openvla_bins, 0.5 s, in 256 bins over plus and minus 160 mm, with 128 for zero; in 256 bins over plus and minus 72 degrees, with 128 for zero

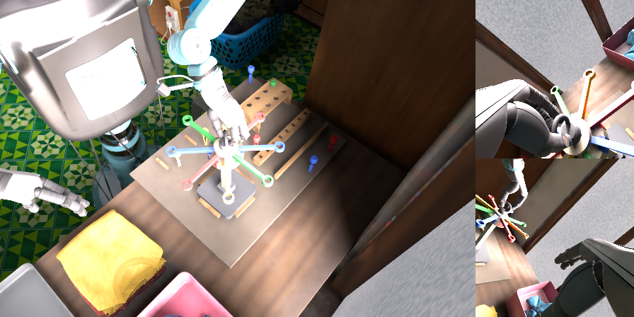R -338 90 688, 32 53 78, 94 -8 -34, 96, tips 15 -12 123, 21 106 124, 4 106 125. L -25 -51 848, -1 52 85, -79 -53 31, 18, tips 16 -30 125, 21 -63 126, 4 -63 125. Base. Camera 991, 2 -53 -85

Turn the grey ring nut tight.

128 128 128 128 128 128 255 128 128 128 128 128 128 128 128 128 129 130 127 127 173 202 43 128 127 127 128 128 128 128 128 128 128 128 128
